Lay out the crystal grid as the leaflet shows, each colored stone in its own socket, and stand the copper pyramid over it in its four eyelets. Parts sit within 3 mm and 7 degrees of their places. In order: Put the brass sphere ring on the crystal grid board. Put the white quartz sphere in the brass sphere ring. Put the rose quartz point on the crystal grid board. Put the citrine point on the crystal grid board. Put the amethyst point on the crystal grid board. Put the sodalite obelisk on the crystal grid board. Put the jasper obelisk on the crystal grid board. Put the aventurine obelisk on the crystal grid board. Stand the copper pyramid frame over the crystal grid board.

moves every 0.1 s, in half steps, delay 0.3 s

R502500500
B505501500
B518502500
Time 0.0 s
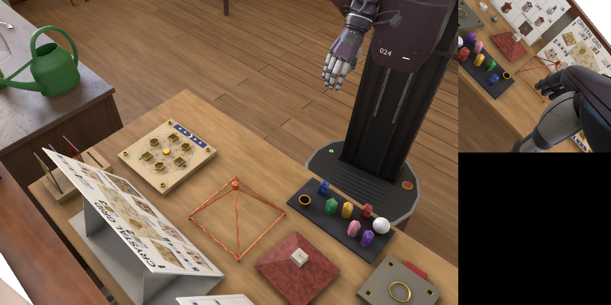C548 R567651449500600500441500420081t513490603i518589604m503590605r489590602l476588586e540587520

B534504500
B547506500
B554507500
B552507500
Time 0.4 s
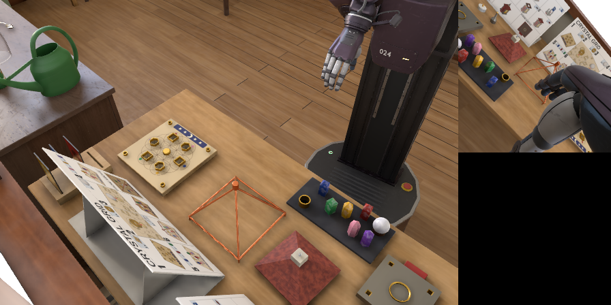C548 R566650448500600499441499420081t513490603i518589604m503590605r489590602l476588586e538587517

B542506500
B526503500
hold
hold
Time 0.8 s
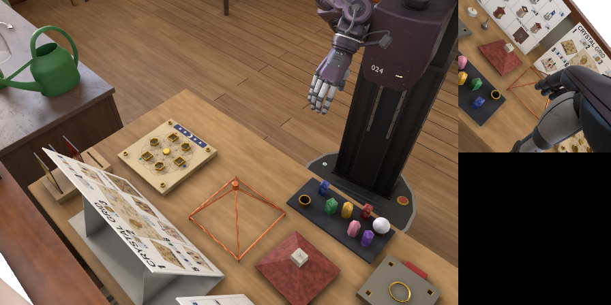C548 R554651426501600500441500420081t513490603i518589604m503590605r489590602l476588586e528587499

hold
R503500496
hold
hold
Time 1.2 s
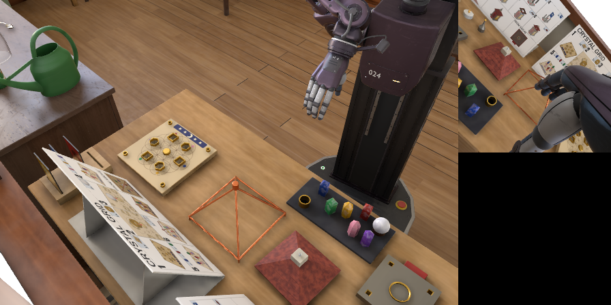C548 R552650424500600500441500420081t513490603i518589604m503590605r489590602l476588586e525587494

hold
hold
hold
Ri499500500m500489500r500496501
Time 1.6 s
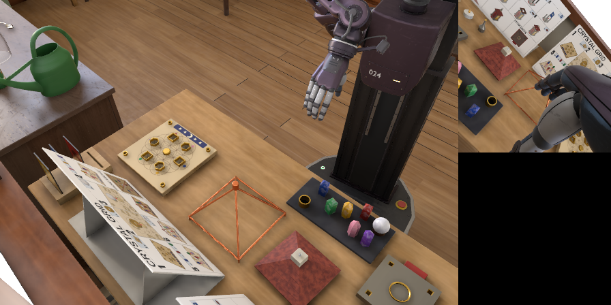C548 R552651423500600500441500420081t513490603i518589604m503590605r489590602l476588586e525587494

Ri497500500m500467492r500476499l501487505
Ri496500500m501452473r501449481l504461502
Ri496500500m502460461r502450459l506447481
Rm502479466r503470456l505459462
Rl503483464
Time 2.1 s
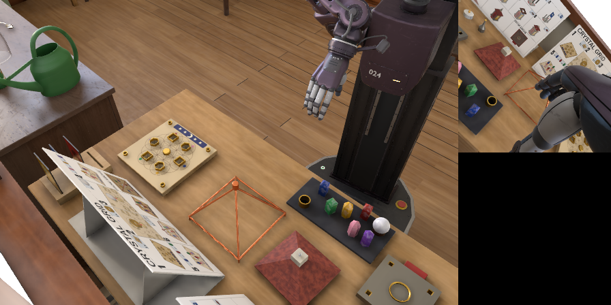C548 R552651423500600500441500420081t513490603i517589604m503584605r489588603l476588586e525587494

Rm500499493l501498482
Rr500501497
R501504496t500509501i500490501r500500498l500500497
R498518489t500512501i500488501r500500499
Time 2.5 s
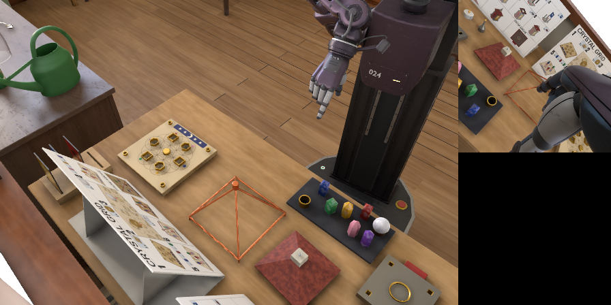C548 R552651423500600500441500420060t513489603i513588604m505537565r492534559l482532557e525587494

R492536476500496500500t500515501i500487501
R486560461500490500500t500512500i500489500
R482576450500486500500t500503500i500499500
R478588446500484500500t500511500i500489500m500500499r500500499l501501499
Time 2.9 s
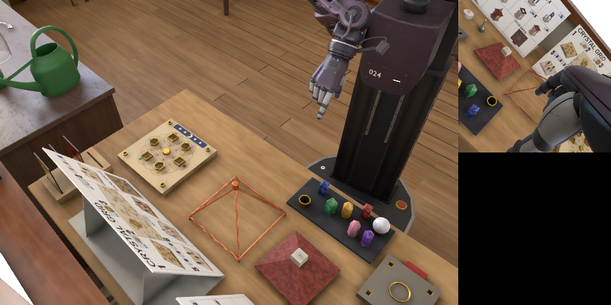C548 R552652423500600500441500420049t513497604i513579606m505537562r492534556l482532551e525588493

R477592444500482500500t500502500i500499500m501500500r501500500l501500500e477554444
R477594444500482500500t501513499i501488499m500500499r500500499l500500499e481558444
R477592444498482502500t500500499i500501500m500500501r500500501l500500501e482562447
R478590446498482502500t499500500i500501500e477576454
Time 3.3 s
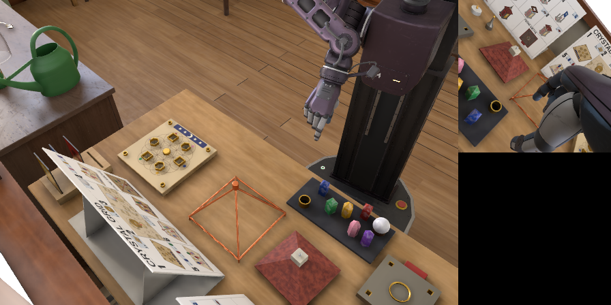C548 R549663415501600500446501416036t513506605i513572606m505537562r492534556l482532550e521595483

R480586450498484502500t499496500e474586459
R484576459498488500500e479578468
R488560472498492500500l500500499
R496544485
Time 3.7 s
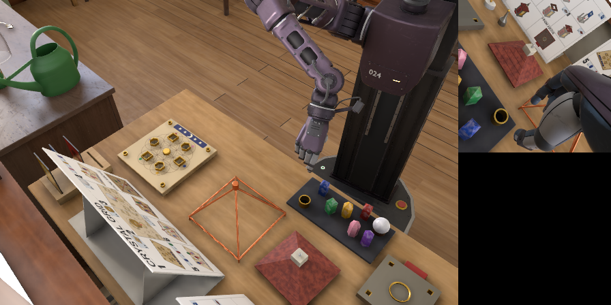C548 R543683403500600501458501409026t513513604i513566606m505537562r492534556l482533550e517607473

R501528496
hold
hold
hold
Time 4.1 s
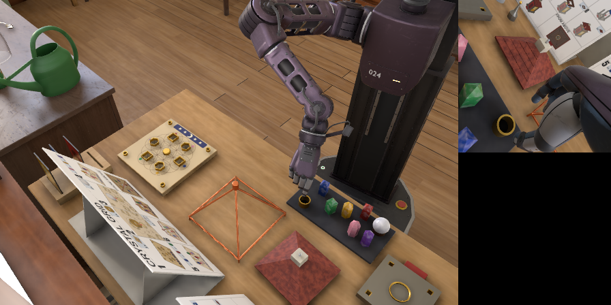C548 R540696397500600500464500407028t512511604i513567606m505537563r492534556l482533550e514619467

hold
hold
hold
R504498499
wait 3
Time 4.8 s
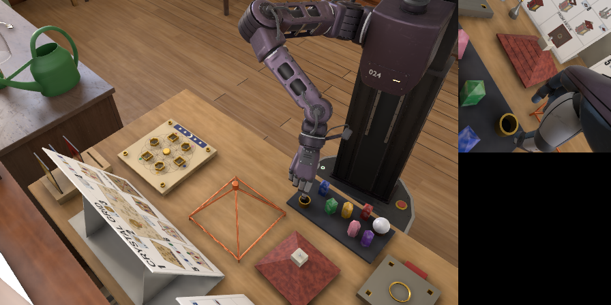C548 R540698397500600500464500407028t512511604i513567606m505537563r492534556l482533550e514621467

R502510502
R502522502
R502540500
R502550500
R504552501
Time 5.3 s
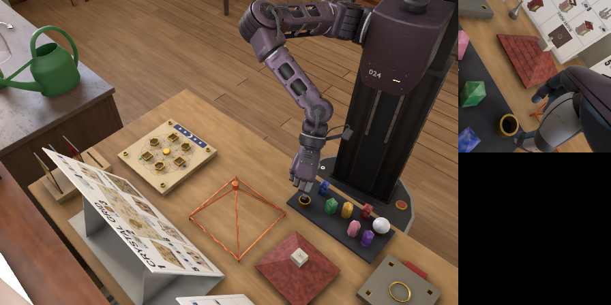C548 R541698397500600500464500407028t512511604i513567606m505537563r492534556l482533550e514621467

R502546500e493550495
R502534500e494544497
R502522500
R502510500
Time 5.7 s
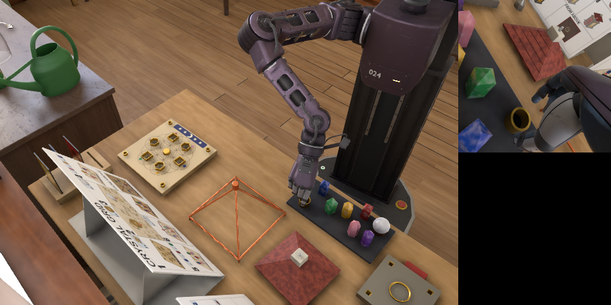C548 R541707397500600500464500407028t512511604i513567606m505537563r492534556l482533550e513628465

hold
hold
hold
Rt500505500i499495499
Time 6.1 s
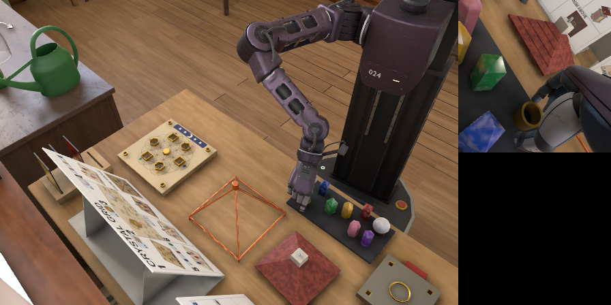C548 R541712397500600500464500407028t512511604i513567606m505537563r492534556l482533550e512634465

hold
Rt500505500i500495500
Rt500504500i500496500
Rt500504500i500496500
Ri500495500
